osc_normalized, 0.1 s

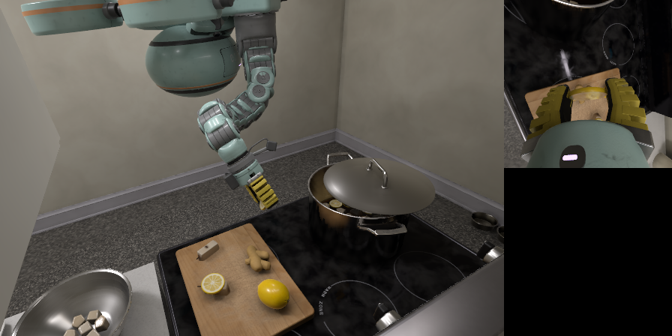R 386 -420 189, 52 -7 -85, 59 -69 42, 48. Camera 577 -948 605, -33 80 -50, 94 33 -8

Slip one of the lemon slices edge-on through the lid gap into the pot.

[0.093, 0.095, 0.050, 0.112, -0.056, -0.061, -0.02]
